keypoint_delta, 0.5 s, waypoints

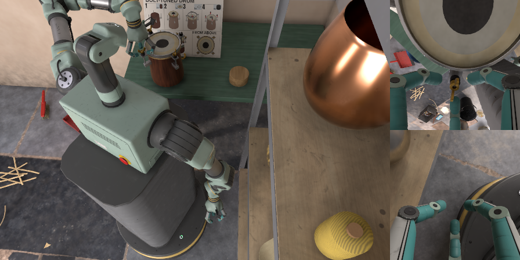R 41 1506 372, 3 91 -42, -95 15 27, 36, tips 0 -26 146, 22 13 147, -22 13 147. L -279 849 955, 0 100 0, 97 0 -26, 45, tips 0 30 133, 26 -16 133, -26 -15 133. Base. Camera 1839, -4 85 53, 100 4 0

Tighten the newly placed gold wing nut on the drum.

R500500500505499498496500501t500500501i500500500m500500500 L501500501469501566529501432t500500500i500500500m500500500 B501500500
